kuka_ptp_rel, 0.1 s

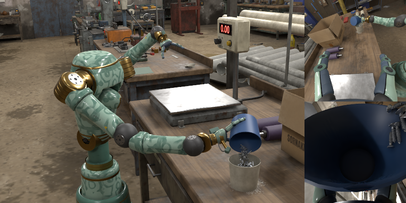R joints 54 -3 -2 47 99 -40 108, 639 -20 172, 71 68 19, -13 38 -91, 82, tips 0 -45 97, 0 49 96. L joints 112 129 -64 127 -39 71 -141, 213 327 348, 73 -54 -42, -68 -65 -34, 83, tips 0 50 96, 0 -49 97. Torso joints 369. Camera 966 -1126 632, -49 82 -30, 86 50 -5

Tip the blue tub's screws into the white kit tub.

R: PTP_REL {A1 0.27, A2 -0.25, A3 1.30, A4 -1.08, A5 1.39, A6 -0.68, A7 -0.63}
R: GRIP(67.3)
